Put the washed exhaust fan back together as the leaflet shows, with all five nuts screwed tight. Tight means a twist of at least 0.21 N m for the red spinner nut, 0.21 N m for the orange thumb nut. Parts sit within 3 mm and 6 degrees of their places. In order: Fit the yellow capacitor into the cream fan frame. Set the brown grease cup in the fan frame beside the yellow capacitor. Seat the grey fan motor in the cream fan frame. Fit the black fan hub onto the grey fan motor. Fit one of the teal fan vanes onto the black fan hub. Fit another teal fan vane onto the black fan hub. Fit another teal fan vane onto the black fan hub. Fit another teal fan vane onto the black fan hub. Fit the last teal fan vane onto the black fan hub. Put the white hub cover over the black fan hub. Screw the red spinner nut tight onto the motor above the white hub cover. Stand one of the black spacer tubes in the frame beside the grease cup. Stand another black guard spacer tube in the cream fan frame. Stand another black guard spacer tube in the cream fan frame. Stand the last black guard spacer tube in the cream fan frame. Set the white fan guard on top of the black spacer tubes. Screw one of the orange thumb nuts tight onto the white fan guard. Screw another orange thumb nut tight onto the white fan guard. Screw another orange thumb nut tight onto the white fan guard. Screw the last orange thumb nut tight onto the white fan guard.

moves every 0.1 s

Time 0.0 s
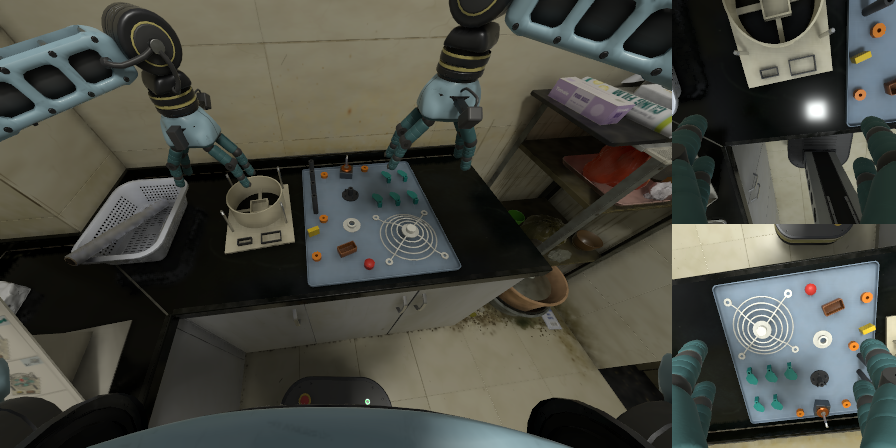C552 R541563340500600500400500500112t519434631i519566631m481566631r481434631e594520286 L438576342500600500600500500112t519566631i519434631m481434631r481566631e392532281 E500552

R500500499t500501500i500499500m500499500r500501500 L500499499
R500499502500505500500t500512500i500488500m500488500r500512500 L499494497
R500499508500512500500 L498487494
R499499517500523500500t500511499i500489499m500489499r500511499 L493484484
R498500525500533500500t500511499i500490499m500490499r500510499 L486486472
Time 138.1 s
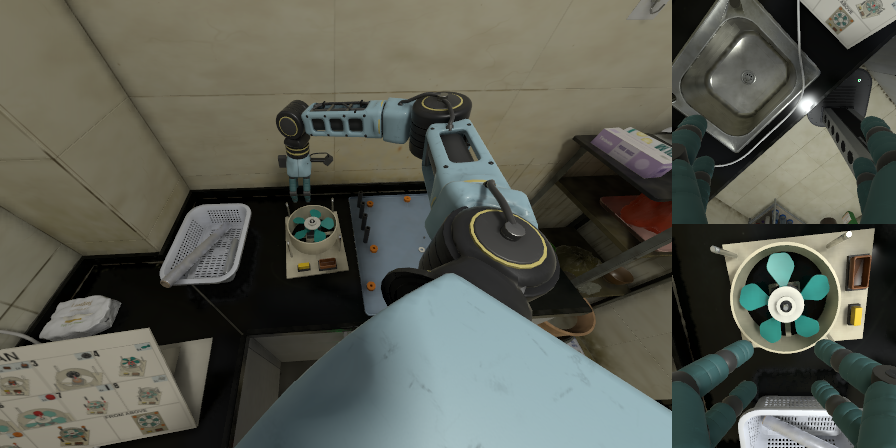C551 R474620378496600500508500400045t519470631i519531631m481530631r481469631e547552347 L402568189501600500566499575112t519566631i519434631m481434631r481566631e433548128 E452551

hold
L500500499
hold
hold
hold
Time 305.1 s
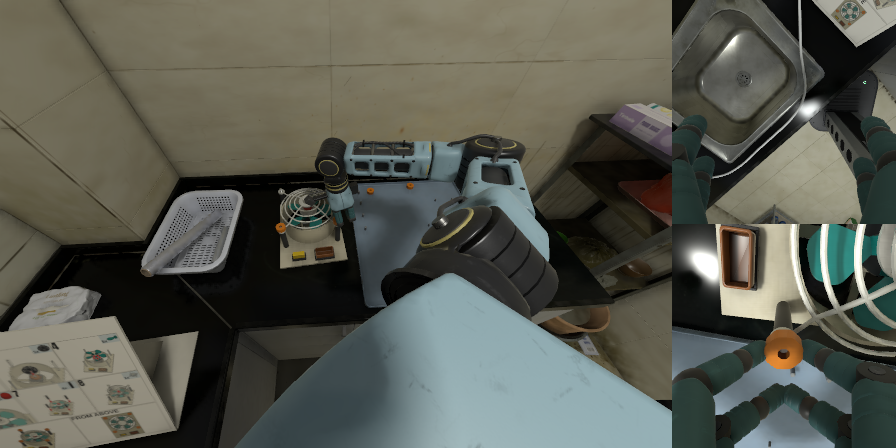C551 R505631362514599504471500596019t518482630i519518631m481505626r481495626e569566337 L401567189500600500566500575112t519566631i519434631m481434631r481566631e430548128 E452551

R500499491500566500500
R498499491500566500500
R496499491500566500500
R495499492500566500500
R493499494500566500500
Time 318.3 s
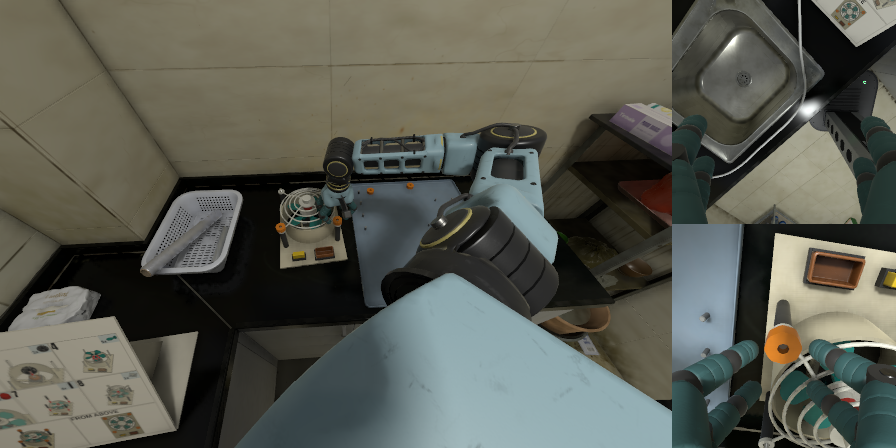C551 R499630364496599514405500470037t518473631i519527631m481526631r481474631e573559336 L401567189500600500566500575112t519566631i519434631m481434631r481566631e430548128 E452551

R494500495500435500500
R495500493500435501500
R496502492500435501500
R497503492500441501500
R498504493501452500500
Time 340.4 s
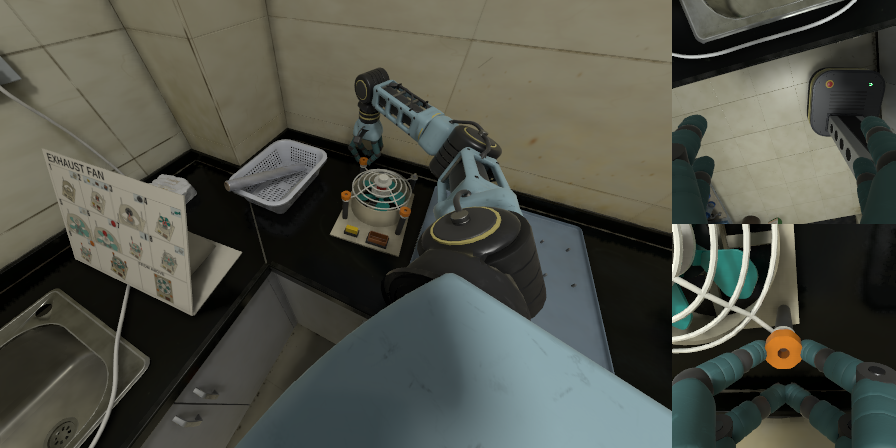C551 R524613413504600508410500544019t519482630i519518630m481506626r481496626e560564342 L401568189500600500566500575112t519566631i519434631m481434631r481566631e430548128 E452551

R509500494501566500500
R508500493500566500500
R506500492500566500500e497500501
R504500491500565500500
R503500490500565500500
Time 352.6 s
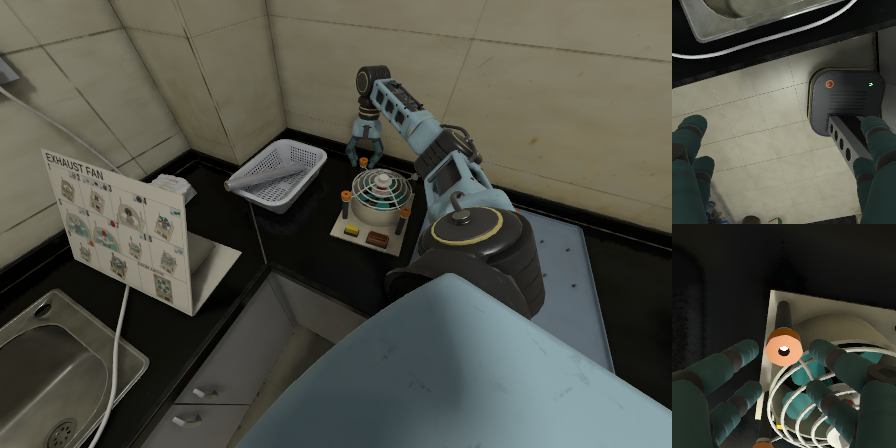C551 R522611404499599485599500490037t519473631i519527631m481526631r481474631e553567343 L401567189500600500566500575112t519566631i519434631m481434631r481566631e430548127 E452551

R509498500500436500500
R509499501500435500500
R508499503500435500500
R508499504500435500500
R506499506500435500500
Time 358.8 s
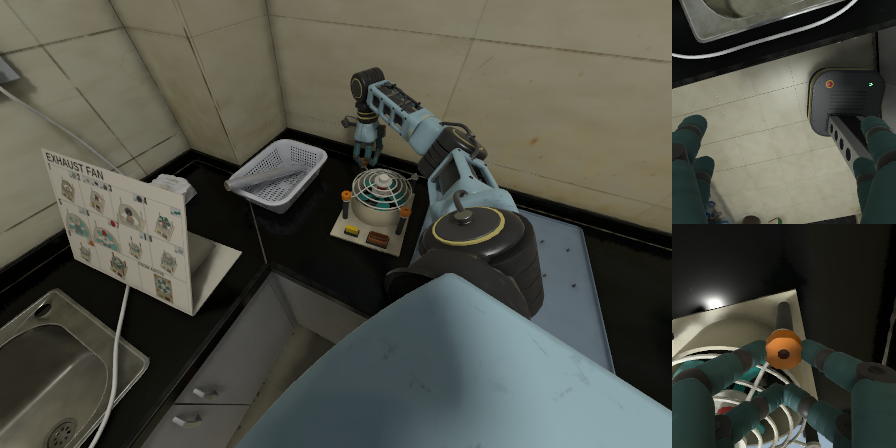C551 R526613406511599490564500577019t519482630i519518631m481505627r481495626e555566343 L401567189500600500566500575112t519566631i519434631m481434631r481566631e430548127 E452551

R494499493500565500500
R493499495500565500500e497502501
R492499496499565500500e499501500
R491499498499565500500
R491499501500565500500
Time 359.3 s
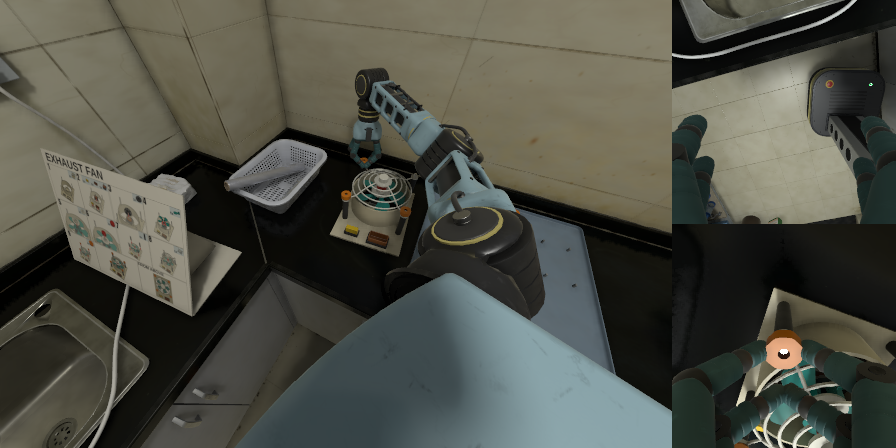C551 R522613404498599485599500489019t519483630i519518631m481505627r481495626e554567343 L401567189500600500566500575112t519566631i519434631m481434631r481566631e430548127 E452551

R492499502500560500500
R494499502500549500500
R497499502500533500500
R499499501500518500500
hold
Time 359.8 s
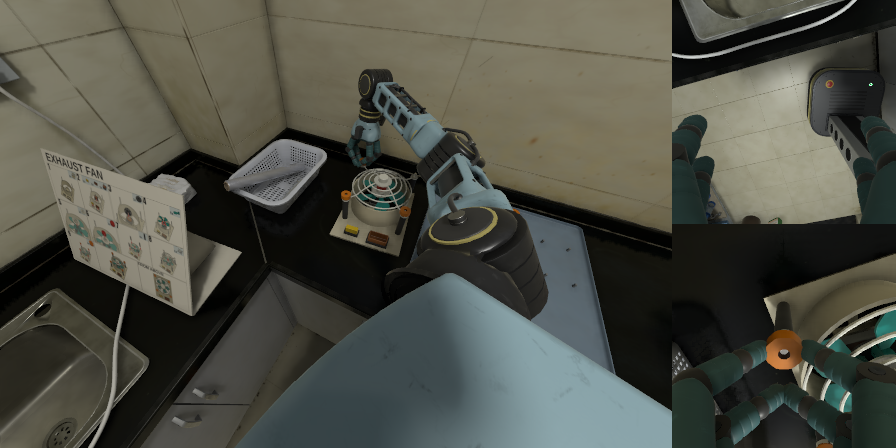C551 R519613405491599488577499436019t519483630i519518631m481505627r481495626e555569343 L401567189500600500566500575112t519566631i519434631m481434631r481566631e430548128 E452551

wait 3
Rt500512496i500480492m500488494r500512494
Rt500501500i500501500m500499500r500499500
Rt500498500i500502500m500502500r500498500
Rt500496500i500504500m500504500r500496500
Rt500492500i500507500m500513502r500489502
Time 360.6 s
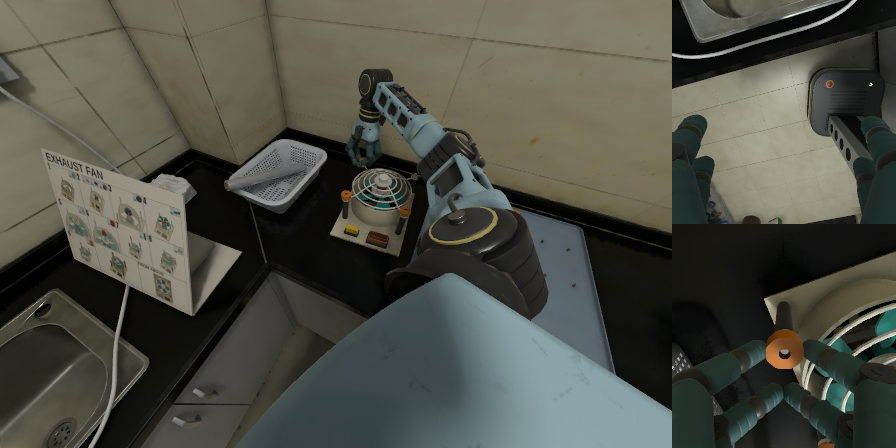C551 R519613405491599488576499436025t519480630i519521631m481507627r481492627e555568342 L401567189500600500566500575112t519566631i519434631m481434631r481566631e430548128 E452551

Rt500491501i500507500m500516503r500486503
Rt500496501i500504500m500514503r500487503
Ri500501500m500510502r500490502
R501498498501494500500m500506501
R502497498501483500500
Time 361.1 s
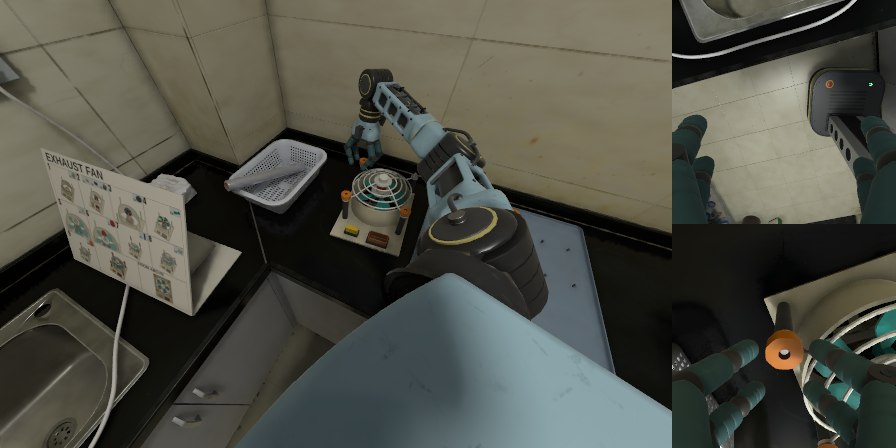C551 R519613405491599488577499436037t519473631i519527631m481524631r481476630e555568342 L401567189500600500566500575112t519566631i519434631m481434631r481566631e430548127 E452551

R504496497500468500500
R506496497500453500500
R508496497500443500500m500501500r500499500
R509497498500438500500
R509498499500436500500
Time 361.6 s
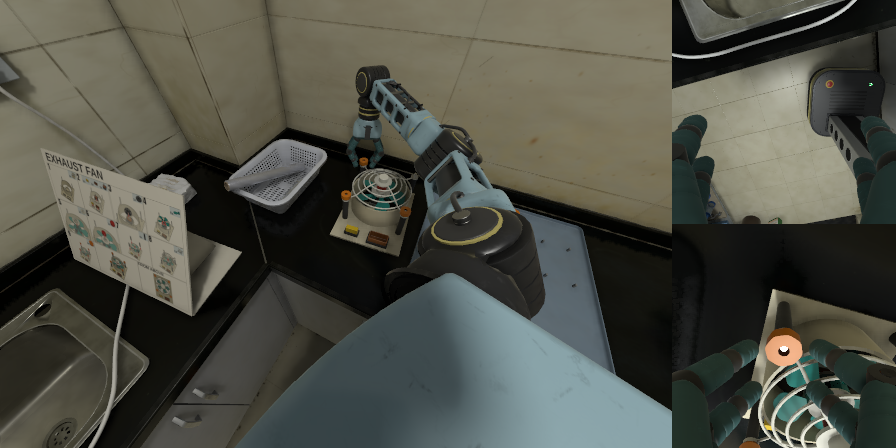C551 R522611404500599485600500500037t519473631i519527631m481526631r481474631e553567343 L401567189500600500566500575112t519566631i519434631m481434631r481566631e430548127 E452551

R509499501500435500500
R508499503500435500500
R507499505500435500500e504494500
R506499506500435500500e506493500
R505499506500435500500
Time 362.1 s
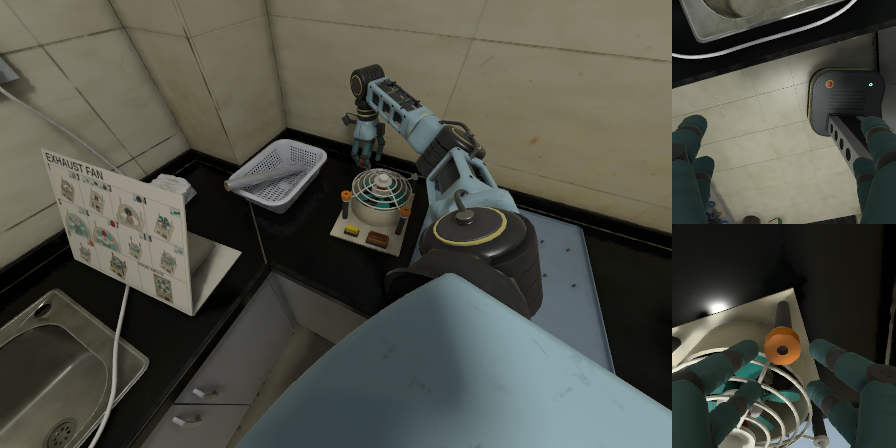C551 R526611406513599492555500584037t519473631i519527631m481526631r481474631e554565343 L401567189500600500566500575112t519566631i519434631m481434631r481566631e430548127 E452551

R503499507500436500500
R501499507500436500500
R500499508500436500500
R498499507500435500500
R497499507500435500500
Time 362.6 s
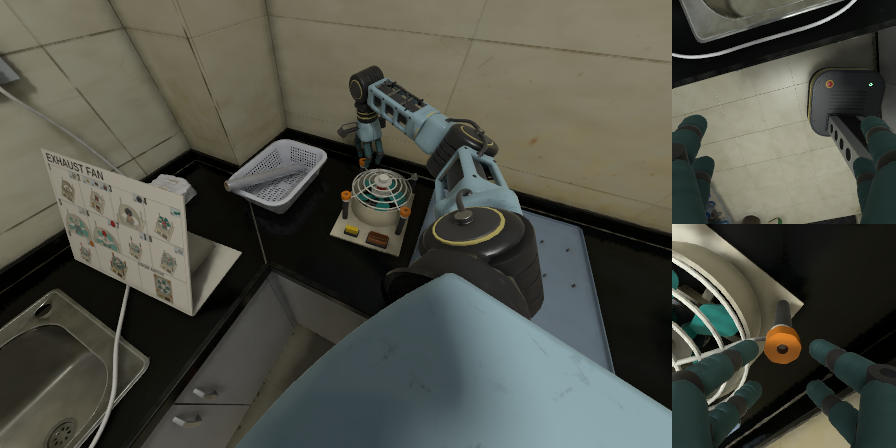C551 R526611410514599506461500592037t519473631i519527631m481526631r481474631e559564342 L401567189500600500566500575112t519566631i519434631m481434631r481566631e430548127 E452551

R495499506500435500500
R494499505500436500500
R493499503500436500500
R493499502500435500500
R492499500500435500500
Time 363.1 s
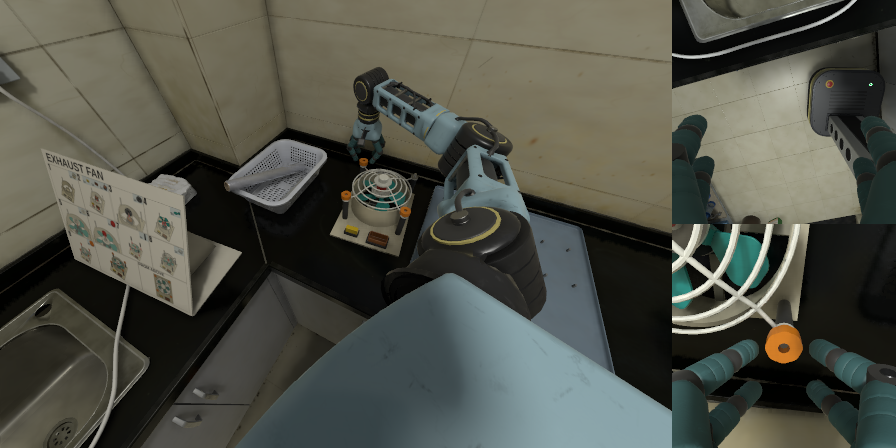C551 R523611413503599514402501518037t519473631i519527631m481526631r481474631e563562341 L401567189500600500566500575112t519566631i519434631m481434631r481566631e430548127 E452551

R492500498500435501500
R492502497500436501500
R493503496500441500500
R495503496501452500500
R497502496501467500500
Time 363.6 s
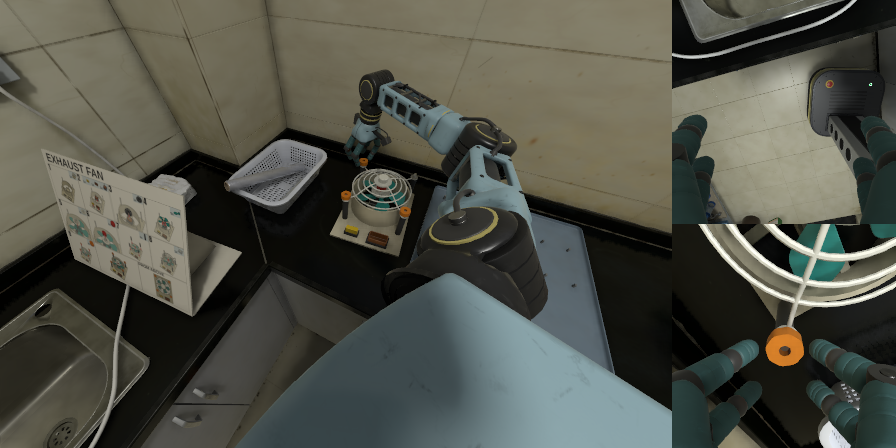C551 R519612412490599511426500433037t519473631i519527631m481526631r481474631e564562340 L401567189500600500566500575112t519566631i519434631m481434631r481566631e430548127 E452551

R499501497500482500500
R500500498500493500500e500497501
hold
hold
hold
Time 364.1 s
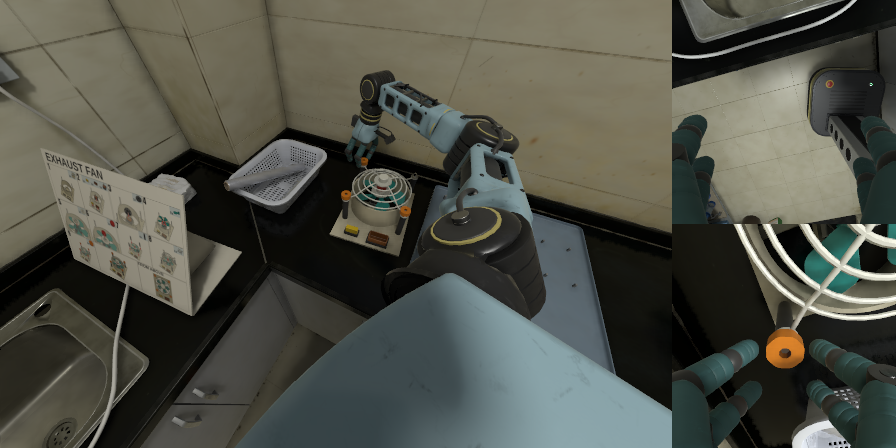C551 R519613411489599509437500422037t519473631i519527631m481526631r481474631e564561340 L401567189500600500566500575112t519566631i519434631m481434631r481566631e430548128 E452551

hold
Rt500512500i500488500m500489500r500511500
hold
Rt500505500i500495500m500495500r500505500
Rt500506497i500489496m500491497r500509497
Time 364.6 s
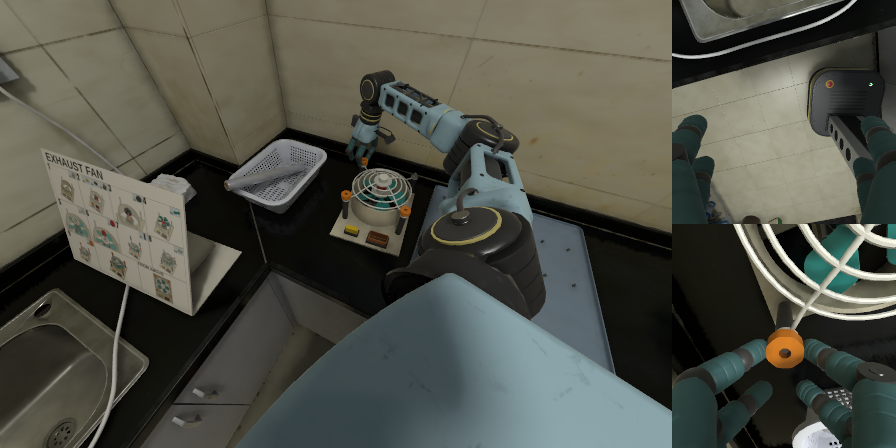C551 R519612411489599509437500423023t519481632i519521632m481518631r481482631e564561340 L401567189500600500566500575112t519566631i519434631m481434631r481566631e430548128 E452551

Rt500515493i500475488m500479490r500521490
Rt500523488i500465480m500469482r500531482
R500499500500506500500i500465480r500524485
R501499500500516500500t500524488i500463478m500479487r500521487
R502498502500531500500t500524489r500520488
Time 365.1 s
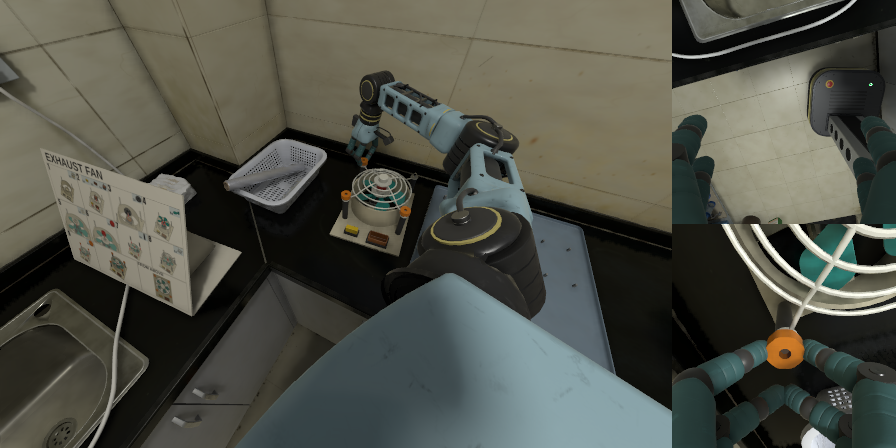C551 R519613412490599510428500430019t519483630i519519631m481505626r481495625e564561340 L401567189500600500566500575112t519566631i519434631m481434631r481566631e430548127 E452551

R505498503500547500500
R507499503500558500500
R509499502501563500500
R509499501501564500500
R509498499500565500500
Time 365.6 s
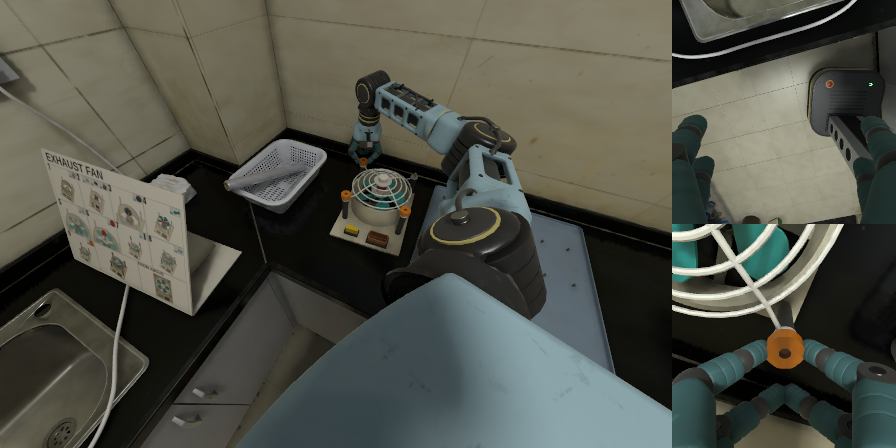C551 R523613413501599515401500510019t519483630i519518631m481505626r481495626e564562341 L401567189500600500566500575112t519566631i519434631m481434631r481566631e430548128 E452551

R509498498500565500500
R509499496500565500500
R508499494500565500500
R507499493500566500500t500524489i500464480m500480488
R505499492500566500500e488501505
